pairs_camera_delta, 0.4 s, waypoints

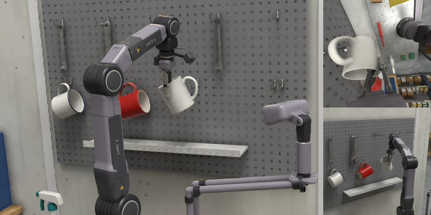R 19 -48 1623, 3 94 35, -40 34 -85, 6. Camera 1791, -6 -98 -21

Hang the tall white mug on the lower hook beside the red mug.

position x=+5 y=+15 z=+18 rotation rx=-1.7 ry=+6.1 rz=-10.7 grip=-6
